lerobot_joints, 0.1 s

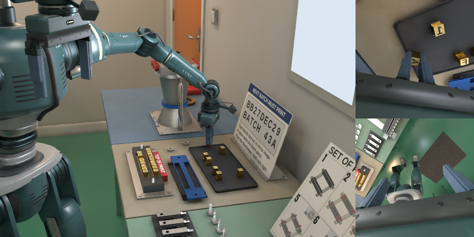R joints 151 41 -119 102 -45 97 -128, 370 -191 520, 0 0 -100, 0 -100 0, 110. L joints 36 83 -74 66 -78 54 -14, 305 646 42, 0 0 -100, 14 -99 0, 15. Torso joints 491. Base. Camera 887 -752 749, -42 82 -38, 89 46 0
{"right_j1.pos": 151.1, "right_j2.pos": 40.6, "right_j3.pos": -118.8, "right_j4.pos": 102.0, "right_j5.pos": -44.7, "right_j6.pos": 97.0, "right_j7.pos": -127.7, "right_grip.pos": 100, "left_j1.pos": 36.2, "left_j2.pos": 83.4, "left_j3.pos": -74.0, "left_j4.pos": 65.6, "left_j5.pos": -77.8, "left_j6.pos": 53.6, "left_j7.pos": -14.4, "left_grip.pos": 14, "t1.pos": 490.7, "forward.pos": 0.0, "left.pos": 0.0, "turn_left.pos": 0.0}

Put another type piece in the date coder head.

{"right_j1.pos": 151.1, "right_j2.pos": 40.6, "right_j3.pos": -118.8, "right_j4.pos": 102.0, "right_j5.pos": -44.7, "right_j6.pos": 97.0, "right_j7.pos": -127.7, "right_grip.pos": 100, "left_j1.pos": 37.8, "left_j2.pos": 87.7, "left_j3.pos": -72.5, "left_j4.pos": 70.6, "left_j5.pos": -78.8, "left_j6.pos": 56.8, "left_j7.pos": -12.0, "left_grip.pos": 0, "t1.pos": 490.7, "forward.pos": -0.1, "left.pos": 0.0, "turn_left.pos": 0.0}
